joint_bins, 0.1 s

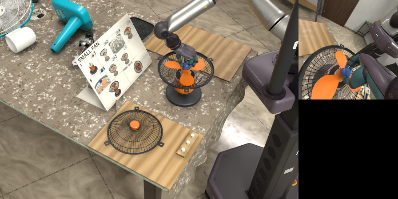R joints -25 68 54 80 134 -97 17, 335 337 205, 1 0 -100, -34 -94 0, 23, tips 15 28 124, 23 66 125, 6 65 125, -10 43 56, -22 42 51. Torso joints 790. Base. Camera -838 946 1391, 64 -23 -74, -35 -94 -1

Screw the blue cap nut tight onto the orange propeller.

136 129 129 128 140 136 151 20 128 128 128 128 128 128 128 128 128 128 128 128 128 128 128 128 128 128 128
